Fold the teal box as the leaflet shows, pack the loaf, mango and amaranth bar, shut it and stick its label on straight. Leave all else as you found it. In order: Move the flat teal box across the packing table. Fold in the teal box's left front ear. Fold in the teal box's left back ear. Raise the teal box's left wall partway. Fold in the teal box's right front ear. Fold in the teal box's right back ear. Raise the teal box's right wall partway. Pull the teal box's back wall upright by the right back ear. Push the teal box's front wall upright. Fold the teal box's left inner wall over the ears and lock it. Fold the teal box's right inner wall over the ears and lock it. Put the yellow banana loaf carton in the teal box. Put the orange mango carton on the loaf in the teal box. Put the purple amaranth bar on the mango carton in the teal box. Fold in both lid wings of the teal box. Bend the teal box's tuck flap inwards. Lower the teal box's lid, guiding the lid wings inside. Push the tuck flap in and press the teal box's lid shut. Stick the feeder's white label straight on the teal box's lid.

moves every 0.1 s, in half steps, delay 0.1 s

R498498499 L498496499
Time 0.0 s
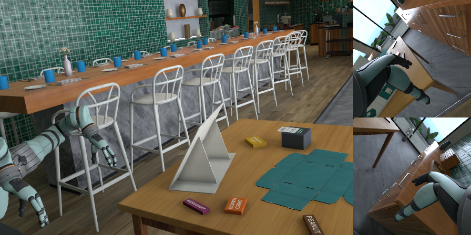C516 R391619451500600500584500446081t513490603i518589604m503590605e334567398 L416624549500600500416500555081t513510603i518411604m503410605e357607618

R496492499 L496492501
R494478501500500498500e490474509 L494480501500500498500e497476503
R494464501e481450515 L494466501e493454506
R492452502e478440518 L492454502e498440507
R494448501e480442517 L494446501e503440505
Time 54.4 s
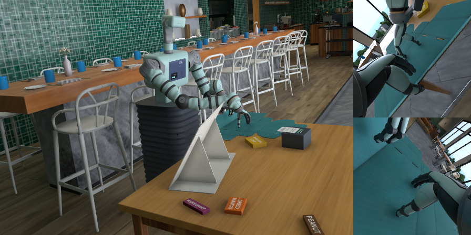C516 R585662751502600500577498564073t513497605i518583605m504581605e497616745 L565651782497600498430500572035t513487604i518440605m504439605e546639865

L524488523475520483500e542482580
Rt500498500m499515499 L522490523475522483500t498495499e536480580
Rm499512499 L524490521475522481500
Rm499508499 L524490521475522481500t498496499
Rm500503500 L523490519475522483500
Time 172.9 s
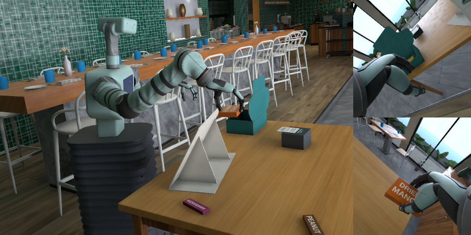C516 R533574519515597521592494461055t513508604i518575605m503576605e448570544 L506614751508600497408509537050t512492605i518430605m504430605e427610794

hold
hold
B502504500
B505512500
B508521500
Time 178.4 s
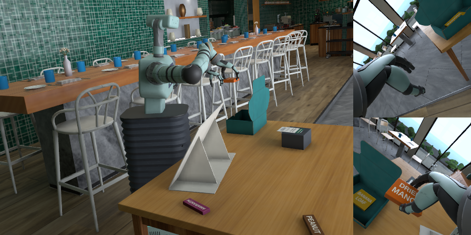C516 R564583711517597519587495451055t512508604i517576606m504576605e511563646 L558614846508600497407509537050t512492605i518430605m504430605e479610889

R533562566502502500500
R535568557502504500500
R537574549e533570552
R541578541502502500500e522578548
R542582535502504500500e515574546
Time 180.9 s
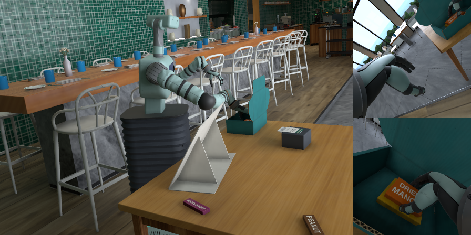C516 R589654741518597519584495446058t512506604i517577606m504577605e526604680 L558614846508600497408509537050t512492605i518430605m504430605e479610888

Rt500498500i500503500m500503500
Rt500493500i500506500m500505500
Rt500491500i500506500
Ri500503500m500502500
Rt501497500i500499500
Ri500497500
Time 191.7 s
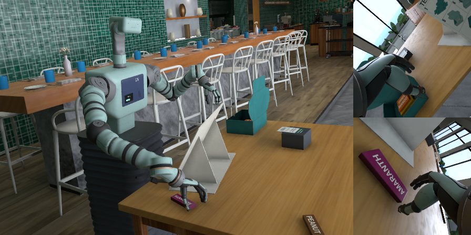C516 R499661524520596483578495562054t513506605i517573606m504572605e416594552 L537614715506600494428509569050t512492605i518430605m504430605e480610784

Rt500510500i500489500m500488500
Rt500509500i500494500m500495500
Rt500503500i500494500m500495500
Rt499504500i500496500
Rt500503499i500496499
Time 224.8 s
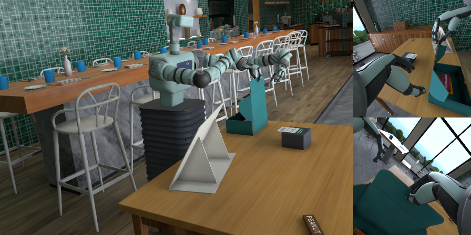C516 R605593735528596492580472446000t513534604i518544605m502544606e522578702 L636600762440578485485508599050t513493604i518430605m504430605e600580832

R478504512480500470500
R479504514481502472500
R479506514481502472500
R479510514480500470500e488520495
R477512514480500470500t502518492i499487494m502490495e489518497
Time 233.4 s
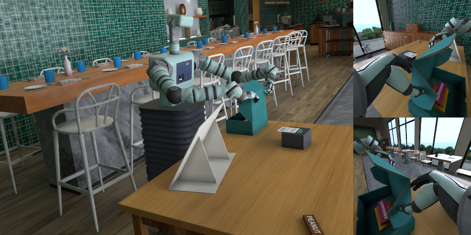C516 R587616708510567574599490496051t512507604i518570605m504570605e486592681 L617616754435567464460510591051t511493604i518430605m504430605e592605847

R476508527490504476500 L466508512479496482500
R466510523484500469500t501502500 L466510523477500475500
R464512521484498467500 L465512525477502473500
R464514521484498467500 L467514525475502473500
R466516523484498467500 L468516522475502473500
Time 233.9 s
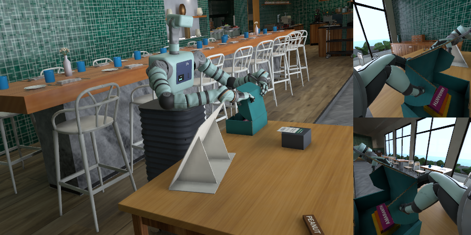C516 R582619715528567568595468493050t513508604i518570605m504570605e475600681 L609618756447568449458531585050t512492604i518429605m504430605e583617856

R470518522484496467500 L470518522477504473500
R472522519484496467500 L472522519477504473500e444548506
R475522516483494471500i500499500 L473522517479506472500t501499501e446542499
R479522515480492476500 L477522514483510471500i500502500
R483518516475488481500 L482520509491512471500
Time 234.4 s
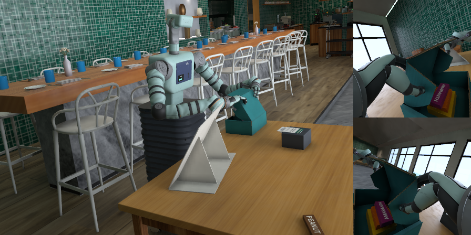C516 R574624719546566559581441503050t513508604i518571605m504570605e463614689 L602624761463567435472559576050t513492604i518428605m504430605e569629861

R489514513472486486500i500498500 L485516506499514471500i500503500
R495512512471484491500 L486512503503518470500
R495510512470482495500 L488510501507518469500
R494508510468484497500 L488510501509516469500
R494508508467484498500 L488510501508516467500t499497499
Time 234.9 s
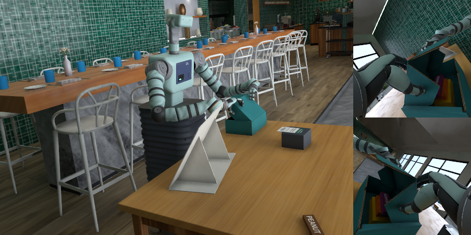C516 R572629722548574547571436530051t513507604i518570605m504570605e463618692 L598629763474574438500564577051t514493605i517429605m504430605e567630861

R492508508467486498500 L488508503510516467500
R492508508467488498500t500502501 L490508502513514468500i501502501
R493508506467490500500i500500501 L490508502513510468500
R493508506465492500500t499500500 L491508504513508468500t500501500
R491508506463492501500 L491508506515508468500
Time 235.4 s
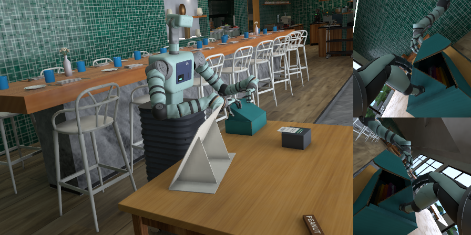C516 R570632723545585527564448556049t513509605i518570605m504570605e465613688 L597632763492585449528552581048t513490604i518430606m504430605e571628862

R491506506464492503500 L491510506515508468500
R491508506466494502500t500499500i500500499 L491510506515508468500e504496499
R491506504467494502500 L494508508513506470500
R495502503480496501500 L495502505507504480500i500502499
R500496502494500501500 L499496502505500495500
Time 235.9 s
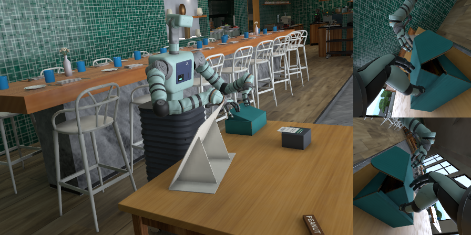C516 R568636723543590500561471574050t512508605i518570605m504570605e467608685 L596635765515590460546529584050t513491604i518429606m504430605e572626863

R509480494509504510500 L509482496507496513500
R518464487519508520500 L519466487510492524500
R523456484524510523500 L525458484513490530500
R522456482524510523500 L525456486514490532500
R522456482524510523500 L525454486514490532500i500499500
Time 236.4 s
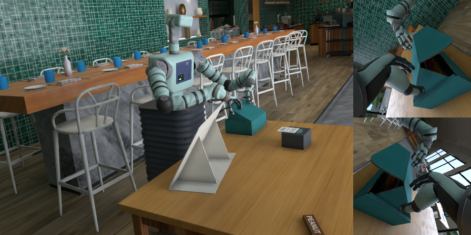C516 R571630721531595507567473569050t512508605i518570605m504570605e473602682 L599630763506595468539527588049t513491604i518430605m504430605e580619859

R519458485522510521500 L522456488513490528500
R510472491514506513500 L511472493508494517500
hold
R499496502
hold
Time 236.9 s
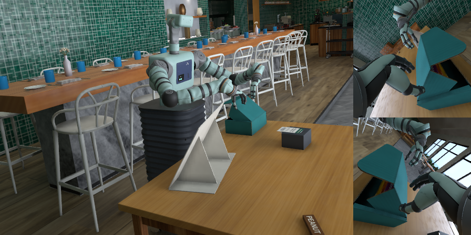C516 R575622718517596520575474560050t512508605i518570605m504570605e480596680 L603622761488597477528525593049t513491604i518430605m504430605e588610854

hold
hold
L502498501
L502498501
hold
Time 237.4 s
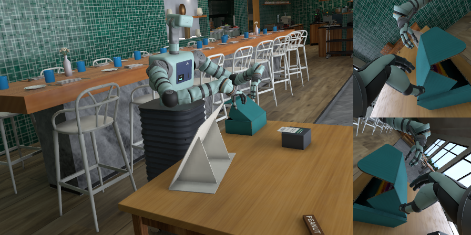C516 R575622718518596520575474560050t512508605i518570605m504570605e480596680 L603622761488597477528526593049t513491604i518430605m504430605e588611854

hold
R502482510503516503500t500498500i500503500m500503500 L518504506501492498500t500502500i500498500m500498500
R507468519506530507500t500493500i500508500m500508500 L539512509505484497500t500508500i500493500m500493500
R510464524508534506500 L546514511507480496500t500510500i500490500m500490500
R511464526509534504500 L546514511507480496500
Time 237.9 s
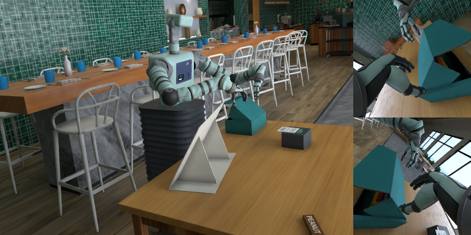C516 R576618721517596520584475548059t512504605i518575605m504575605e480593680 L609624762491597479521523595057t513496604i518425605m504426605e588610854

R508464525507534504500 L546512509505480497500i500496500e501502494
R508464525508536506500 L544512510505482495500t500502500
R508466525510536506500 L539516507507482494500
R506470525510534506500 L534516504507484496500
R503478528508534506500 L525518500505486497500
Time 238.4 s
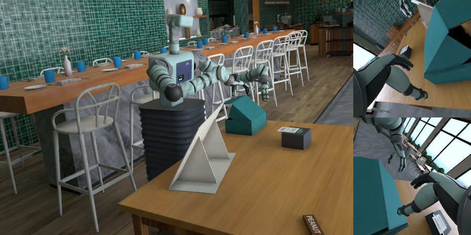C516 R579610727519596521596477516065t512501605i518578605m504578605e484588679 L622629764498599484504516599070t513502604i518419605m504420605e589610854

R499484531508536506500 L516520496503490497500
R496494534510536506500 L506522492501494498500
R492500535510536506500 L497524488500496498500
R490504535508534506500 L490528484
R489506538508534506500 L485528481
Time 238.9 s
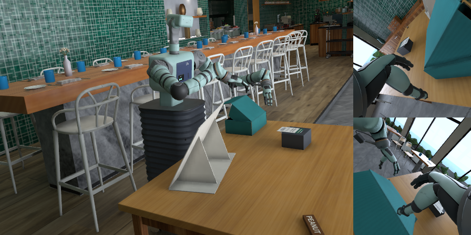C516 R579608736520595522597483482065t512501605i518578605m504578605e492587681 L625636762500599486498514599070t513502604i518419605m504419605e588612852

R489510538510536506500 L483530480
R489510538510536506500 L483530482
R489508538508534506500 L483530480
R488508534505532505500 L483526482
R491504521505520503500 L489514490
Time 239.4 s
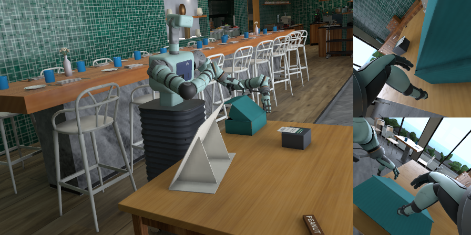C516 R576611746522595522586491450065t512501605i518578605m504578605e502589688 L621645756500599486498514599070t513502604i518419605m504419605e585616848

R496498507502508501500 L495502497
hold
hold
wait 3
L498494500
hold
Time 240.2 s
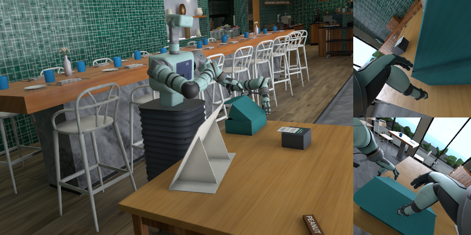C516 R576612748523595522583493445065t512501605i518578605m504578605e506589690 L620647755500599486498514599070t513502604i518419605m504419605e584617846

hold
hold
R500518500503500505500 L484504502
R503538497506500507500 L473512500
R501536498500500498500 L477510499
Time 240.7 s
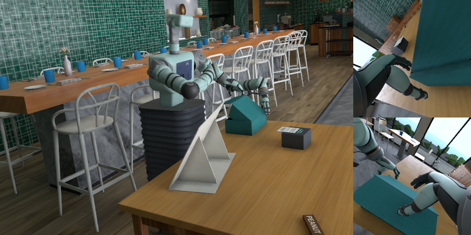C516 R576615748520595523583496445065t512501605i518578605m504578605e506590690 L618648756501599486498514599070t513502604i518419605m504419605e583617847

R498524500490500486500 L485504499
R496516501484500475500
R494516501481500472500 L494498501
R498520500480500470500 L496498501502500500500
R504522499481500472500
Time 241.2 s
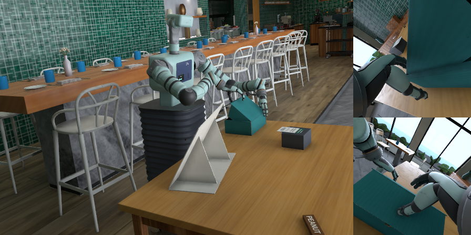C516 R577622747537592513581475446066t513499605i518578605m504578605e502598691 L616649756501599486497514599070t513502604i517419605m504419605e582619848

R511524493 L496498499500500500500
R516526488500500502500e499492494 Li501502501
R521526485510500516500t500503500e506480492 L498498500i502502501
R521526485515500521500t500505500e509480494
R507534494509500510500
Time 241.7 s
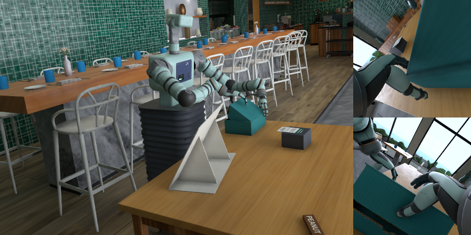C516 R581629745538592511580473447069t513496604i518578605m504578605e500600692 L616649755500599486497514599070t513502604i517418605m504419605e582619848

R491540504497500497500t500504501i500503500m500503500
R484542510493502489500t499499501i500506500m500507500
R484536512493504487500t499498501i500506500m500506500 Li502503500
R487530514492510485500
R489524515492516483500
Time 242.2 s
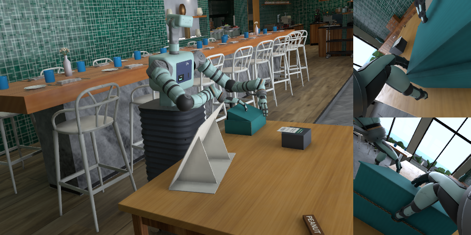C516 R579639746542590509578469446079t513493604i518584605m504585605e498606694 L616649755500599486497514599070t513502604i518419605m504419605e582619848

R491524515495516487500e498540533 Li501502501
R493524512498512492500e500526525
R494530510502506501500m499494501
R495526505505502505500t502502501m499492501
R496514501505500505500m499492501
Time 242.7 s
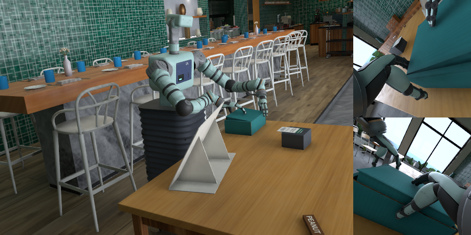C516 R577645748549587502570462440081t512494605i518585605m504590604e496615700 L616649755500599486497514599070t513502604i518419606m504419605e582619848

R496506501t501500500m499490501
Rt500503501i500496501m499495501
Rt500508502i500493502
Rt500513502i500490502m499493502
R498500500500500502500t500513502
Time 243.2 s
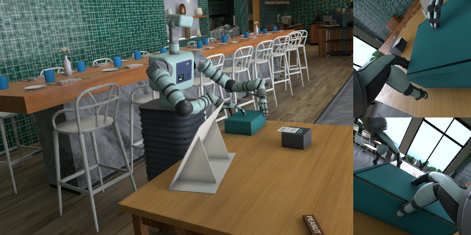C516 R577646748548588503571463439076t513497605i518581606m504590604e496615700 L616649755500599486497514599070t513502604i518420606m504419605e582619848

R498496500t500515502i500491501m499491502 L498494500i501502500
R496478501t500517502i499491501m499490501 L503472497
R494458499502496501500e505484488 L508446500
R494446491502488500500t501510501i500497500m500497500e502462467 L514436513
R493444481500478500500t501483497i501513498m500503499e495442448 L516438531i500499500
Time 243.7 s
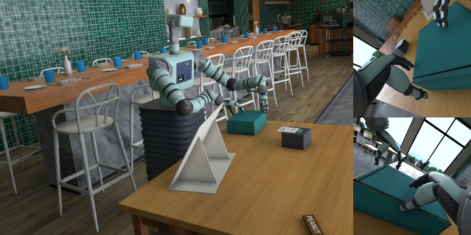C516 R576641748547588504572464441054t512510607i517571608m503581606e496614699 L617642756500599486497514599069t513502604i519421606m504419605e584616848

R495448472500472500500e487426437 L519442543i499498500
R497466480500480500500t500484497i500511498 L512464532
Rt500495499
hold
L498496500
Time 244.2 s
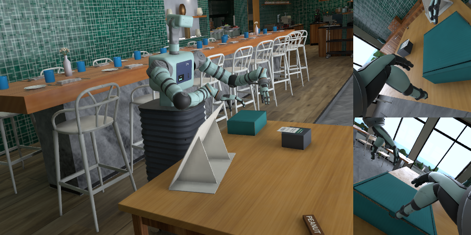C516 R575633744546588511581464453078t513493604i518584605m503584605e494602689 L621633762501599486497514599070t513502604i518419606m504419605e588611853

R497490495500494500500 L502490508
R497478488500488500500 L505480519
R497466478500478500500 L511466534
R496456468500470500500 L518452549
R497450464500464500500 L522442556
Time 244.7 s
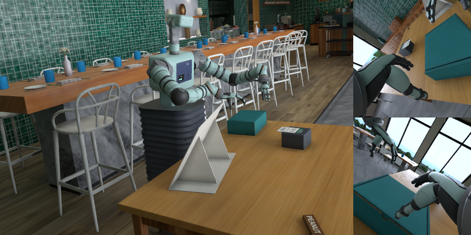C516 R575628741544588517586464464078t513494605i518585605m503584605e491595684 L623628768501599486497514599070t513502604i518419606m504419605e589609857

R498450466500464500500 L520442557
R498462476502474500500 L514460540
R497482488 L506482517
hold
L498498499
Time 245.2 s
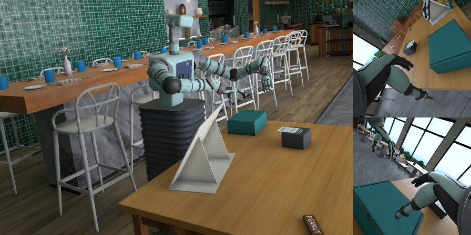C516 R575619735540588526592464483078t513494605i518585605m503584605e483578676 L627618778501599486497514599070t513502604i518419606m504419605e591602865

hold
B506498500
B519493500
B532488500
B539485500
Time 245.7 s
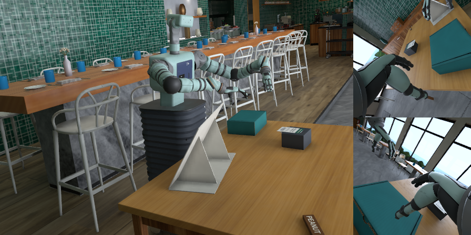C516 R577618732540588526592463483078t513494605i518585605m503584605e485578673 L629617775501599485497515599070t513502604i518419606m504419605e594602862

B536486500
B524491500
hold
hold
hold
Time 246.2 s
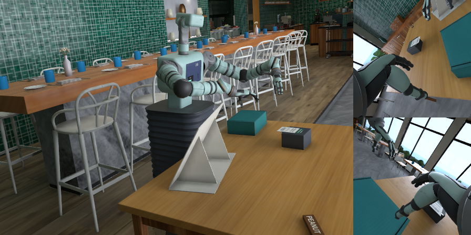C516 R587620718539588527592464482078t513494605i518585605m503584605e494578660 L639619761500599486497514599070t513502604i518419606m504419605e603602850

hold
hold
hold
hold
hold
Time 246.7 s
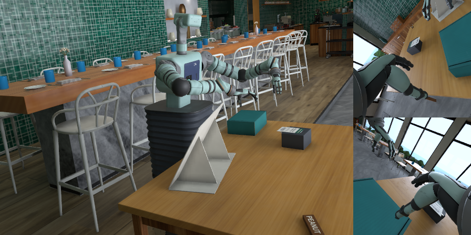C516 R587620719539588527592464482078t513494605i518585605m503584605e494578661 L639619762500599486497514599070t513502604i518419606m504419605e603602849

hold
hold
R508504465493506489500t500504500i500495500m500495500
R515512428485512479500t500509500i500490500m500489500
R514516416482514476500t500511500i500488500m500487500
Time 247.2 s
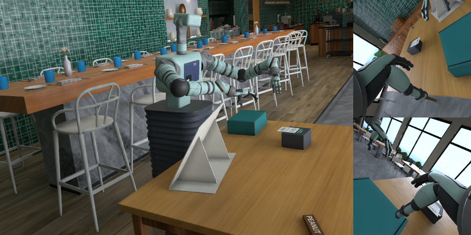C516 R588620714545587522589459481073t513496605i518581606m503582605e493580660 L638618763501599486497514599070t513502604i518419606m504419605e603602850

R511522419482514476500t500510500i500489500m500488501
R510528423481514474500t500510500i500489500m500488500
R513534427481514474500t500510500i500491500m500495500e473560515
R515540428482516476500t500509500i500495500m500495500e481564521
R516544430482516476500t500500499m500498500e485574531
